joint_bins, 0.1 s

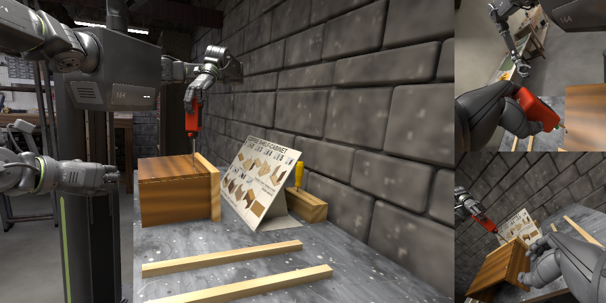R joints -52 108 -11 105 21 62 110, 282 -280 248, -47 85 -22, 88 45 -13, 30, tips 12 18 104, 18 61 105, 3 61 106, -10 62 102, -23 63 92. L joints 93 47 -85 131 104 -59 -12, 334 34 380, -2 3 -100, 10 100 2, 37, tips 14 -16 104, 20 -66 105, 6 -64 105, -9 -36 47, -18 -35 42. Torso joints 842. Base. Camera 740 -671 406, -37 91 -19, 92 39 5

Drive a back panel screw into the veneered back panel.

128 128 128 128 128 128 128 94 128 128 128 128 128 128 128 128 128 128 128 128 128 128 128 128 128 128 128 128 128 128 68 128 128 128 128 128 128 128 128 128 128 128 128 128 128 128 128 128 128 128
